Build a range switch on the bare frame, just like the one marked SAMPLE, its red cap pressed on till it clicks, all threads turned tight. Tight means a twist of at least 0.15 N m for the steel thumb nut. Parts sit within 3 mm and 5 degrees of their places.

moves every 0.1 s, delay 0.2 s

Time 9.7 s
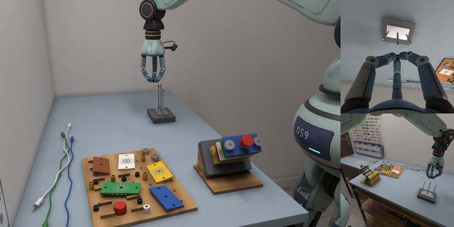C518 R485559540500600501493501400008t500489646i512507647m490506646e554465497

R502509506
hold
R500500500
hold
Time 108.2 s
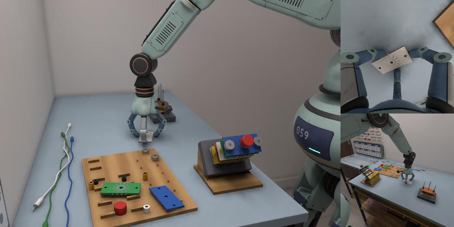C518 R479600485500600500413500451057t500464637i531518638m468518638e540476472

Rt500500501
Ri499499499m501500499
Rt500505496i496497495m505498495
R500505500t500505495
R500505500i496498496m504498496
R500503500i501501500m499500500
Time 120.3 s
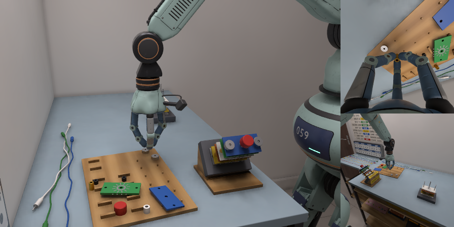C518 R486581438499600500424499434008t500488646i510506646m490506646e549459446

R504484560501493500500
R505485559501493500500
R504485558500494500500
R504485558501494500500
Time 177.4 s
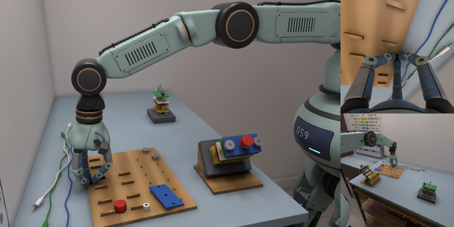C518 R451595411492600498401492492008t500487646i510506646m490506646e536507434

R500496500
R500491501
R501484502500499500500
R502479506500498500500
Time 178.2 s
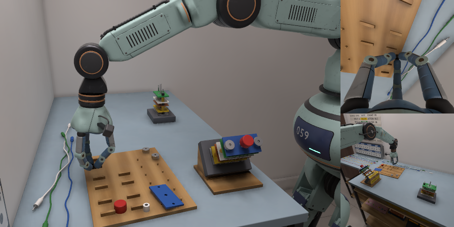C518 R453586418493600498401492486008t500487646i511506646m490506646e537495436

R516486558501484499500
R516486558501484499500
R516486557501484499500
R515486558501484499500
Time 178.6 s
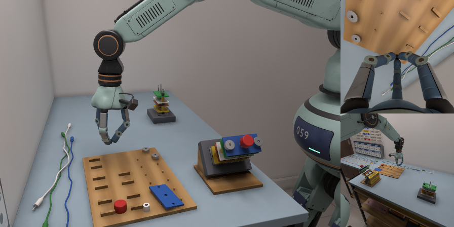C518 R459580442494600497407493463008t500487646i511506646m490506646e539478449

R515487557501484499500
R515486557500484499500
R516486557500484499500i497500499m502498499
R516487557501484499500
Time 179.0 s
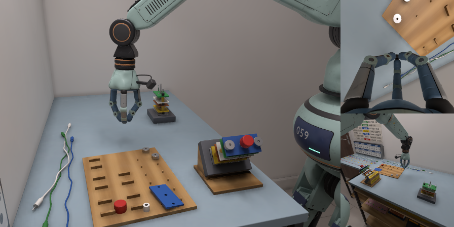C518 R466574468495600496420494441008t500487646i511506646m490506646e543468462

R515486558501484500500
R515487556500484500500
R516486558500483499500
R516486557500484499500
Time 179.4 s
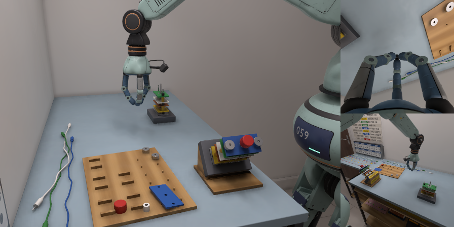C518 R473568494497600495437494423009t500487646i510506646m489506647e547463475

R515487558501484500500
R515487557501484500500
R515487557500484500500i498498499m503498498
R515488555500484500500
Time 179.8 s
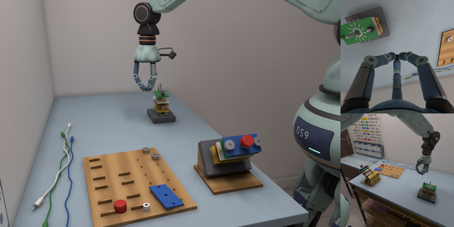C518 R480562519499600495458495410009t500487646i510506646m489505647e551462487

R514491552500486500500
R512496543500488500500
R508507528500492500500
R503515513500496500500
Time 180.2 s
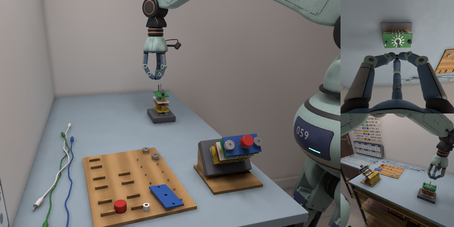C518 R487557545500600494481494402009t500487646i511506646m489505646e555468502

R500512504
R500504500501500500500
hold
hold
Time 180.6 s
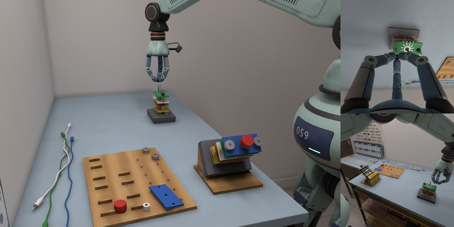C518 R488562548501600494485494401009t500487646i511506646m489505646e555472505

R499503501500500498500
R499506501500500497500
R500508501500500497500
R500508500500500498500
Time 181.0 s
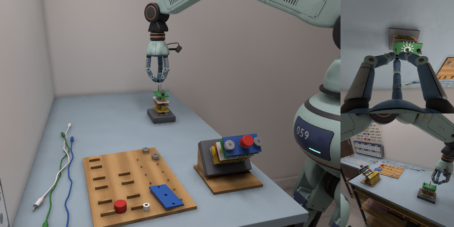C518 R488562548502600494485495401009t500487646i511506646m489505646e554472505

R500510500
R500513500
R500514500
R500513500m503499499
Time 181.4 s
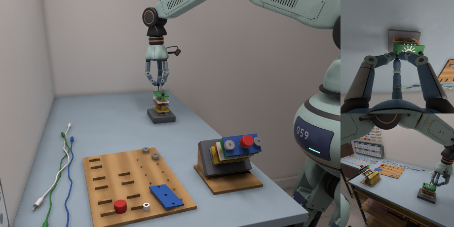C518 R488567548505600494484495401009t500487646i511506646m489505646e553476505

R500508500
R500503500
hold
hold
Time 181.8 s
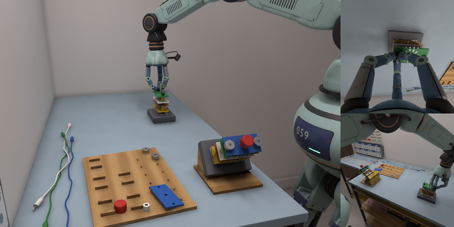C518 R488571548505600494484495401009t500487646i511506646m489506646e552479506

Rt500499501i501500500m500500501
Rt500484505i515509505m485509505
Rt500457507i530518507m470518507
Rt500447503i549529503m453527503
R500502500500500499500t500453497i544526497m454526498
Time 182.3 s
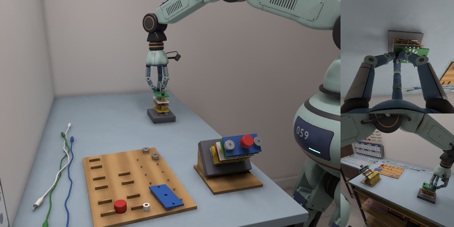C518 R488571548505600494484495401015t500484648i513507647m487507648e552479506

Rt500471494i534520493m469518495
Rt500483495m481511494
Rt500493498
Rt500497499
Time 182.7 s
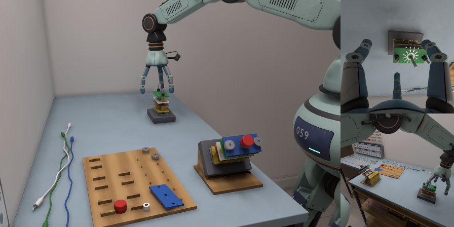C518 R488571549505600494484495401134t500424649i565538649m436537650e552479506

Rt500498499
hold
R500497500t500506500i494496500m505497500
R500486500t500513500i490494500m510494500
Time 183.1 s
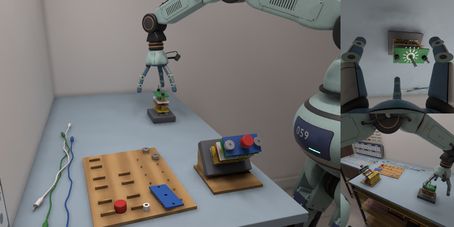C518 R488571549505600494484495401142t500419647i571541647m430541647e552479506

R500473499i490494500
R501459496t500509499i491495499m508495499
R502457486500501501500t500506499i491495499m508495499
R503476464500503501500t500505500i490494500m509495500
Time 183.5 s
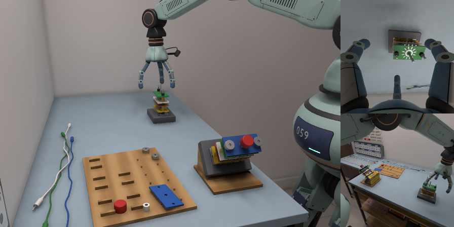C518 R488563548505600494484495401123t500431647i560535647m439535647e554473504

R504499444500504501500t500505500i489494500m510495500
R504511436501504501500t500506500i489494500m510494500
R505513436500505502500t500508500i490494500m510495500
R505513438500505502500t500508500i490494498m510494500
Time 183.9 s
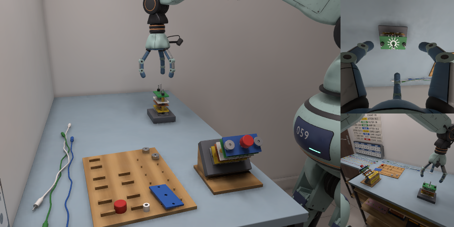C518 R489555534503600495481495402105t500436646i550529647m448530647e556460496

R505513437500505502500t500508500i490494494m510494496
R505513436500505502500t500508500i490494491m510494492
R505514435500504501500t500509500i495497494m509495491
R505514437499504501500t500512496i497498496m505497494
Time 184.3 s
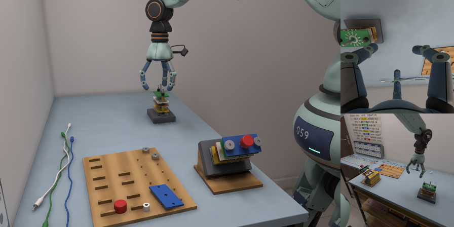C518 R491561506499600496474496404079t500446646i537522644m460523646e558450481

R505514437499505502500t500512492m502499497
R505513436499505502500t500507496i498499498m502499498
R505513436500504502500t500500503i497498499m503498499
R505514437500504502500t500501498i501500500m499500500
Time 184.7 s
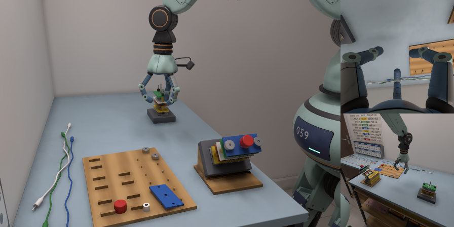C518 R494568474496600496466495406057t500461641i531518637m469518637e559446464

R505514436499505502500t500502498i498499500m501499500
R505513437499505502500t500503497m501500500
R505514436499504502500t500500498i501501501m499501501
R505514436499504502500t500501497i502501500
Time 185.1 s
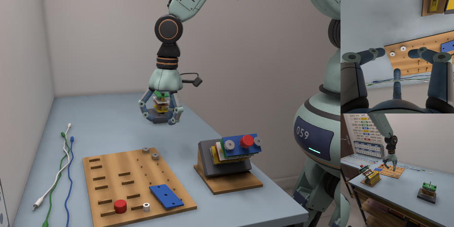C518 R496573449493600496461494408055t500463641i530517637m470517637e558446453

R505514438499505502500
R504513438499505503500i501501500m499501500
R504514439499504502500
R504514443499504502500
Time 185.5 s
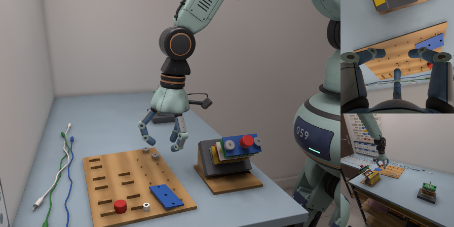C518 R498580417489599497454492412055t500464637i531518637m470518638e557451434

R504516452499503502500
R502518471
R501519487499501501500
R500512496
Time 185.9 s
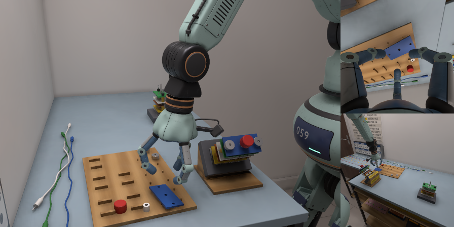C518 R500586396486599497449490414056t500464637i531518637m469518637e557457424

R500503500500500500500
hold
hold
R500507500
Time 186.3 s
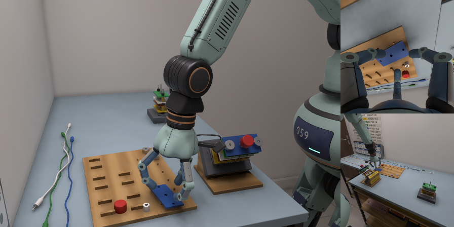C518 R500591393486599497449490415056t500464637i531518637m469518637e556461421

R500514500
R500516501499500499500
R500514501
R499508500
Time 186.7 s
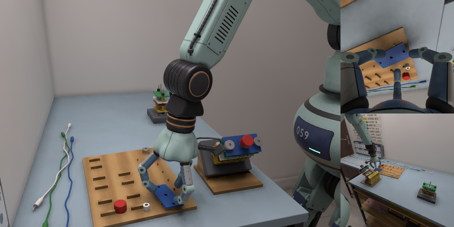C518 R500594393486599497449490415056t500464637i531518637m469518637e555463420

R500503500
hold
Rt500499501
Rt500501499i496497495m504497495
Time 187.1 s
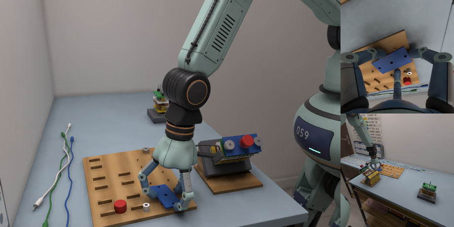C518 R500597393487599496449490415055t500465636i531518637m469518637e553465420

R499503499t500504496
R499504499i496498496
Ri497498499m503498499
R500502500t500501501i497499499m502499499
Rt500502502i495497498m505497498
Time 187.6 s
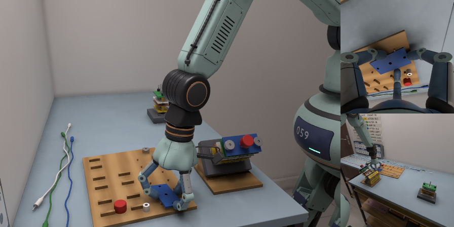C518 R500598393487599496449490415047t500468633i527515633m473516633e553466420

hold
hold
Rt500503501m506496497
Rt500504500i495498498m506495496
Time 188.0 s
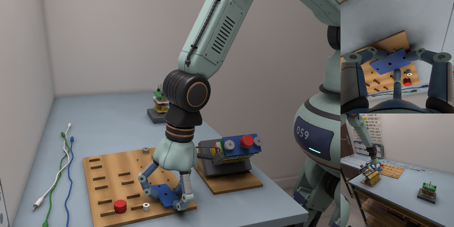C518 R500598393487599496449489415046t500467634i525515632m473516633e553466420

Rt500505499i495497498m507494496
hold
Rt500506498i493497497m508493495
R500502500t500507499i492496497m509492495
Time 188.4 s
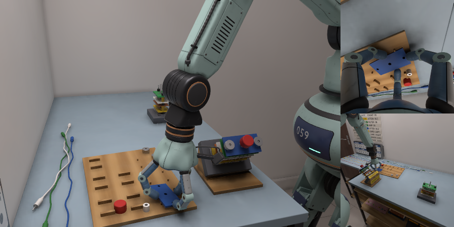C518 R500598393487599496449490415046t500467634i525514632m473516633e553466420

R500500500
R500498500t500508498i492496497m511491494
R500496500
R499493500t500510495i492496496m512490493
R499485500
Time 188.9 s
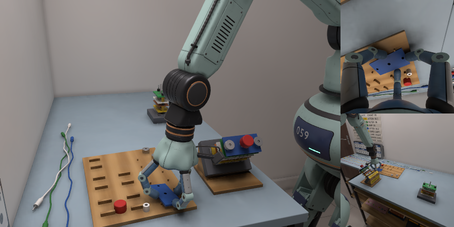C518 R500598393487599496449490415044t500467636i523513632m473516633e553465420

R500478502
R500473513
R499472527501501499500
R497477544501502498500
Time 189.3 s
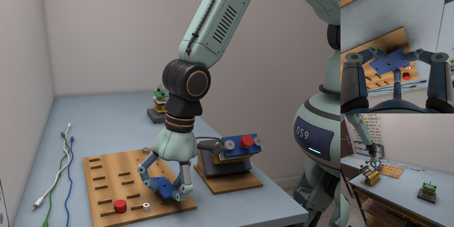C518 R500592393486599496449489415044t500467636i523513632m473516633e555461421

R497485557500502498500t500511495i493497497m511489493
R497489560500502498500
R497489560501503498500
R497489561501503498500
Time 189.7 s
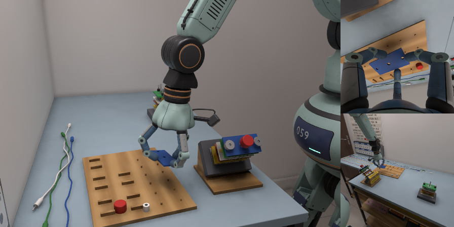C518 R499582411488599496447490416044t500467636i523513632m473516633e557452433

R496489561501503498500
R496488562502503498500
R497489561502503498500
R497489560501502498500t500512494i494497498m511488493
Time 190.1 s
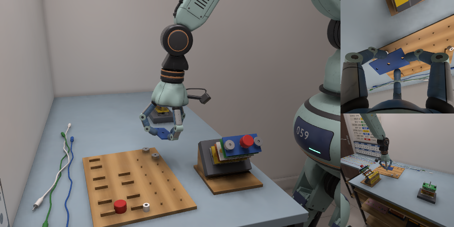C518 R497577438490600497443492418044t500467636i523513632m473516633e558447447

R497489559501502498500
R496489560501503498500
R496489560501503498500
R496489561502503498500
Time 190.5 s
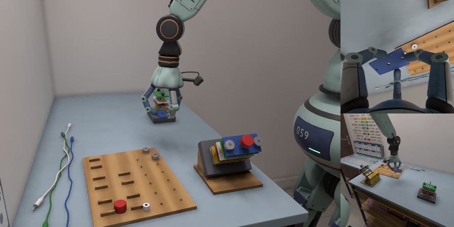C518 R496572465493600498440495420044t500467636i522513632m473516633e559445461

R497489562502503498500t500512493i495498498
R497489560501502498500
R496489560501502498500
R496489561502503498500t500511494i496497498m510487493
